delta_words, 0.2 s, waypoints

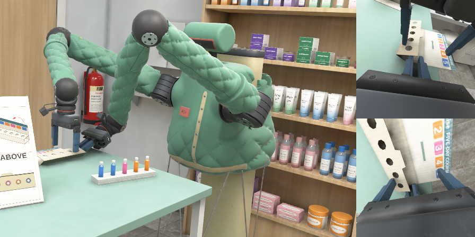R -383 431 1529, 1 100 -2, -79 2 61, 110. L -338 452 1545, -55 42 -72, -79 0 61, 13. Camera 467, 2 19 98, 100 -8 0

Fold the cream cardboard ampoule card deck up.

R left 22 down 18 away 17 tipright 1 L right 2 down 11 near 2 tipaway 2 tipright 2
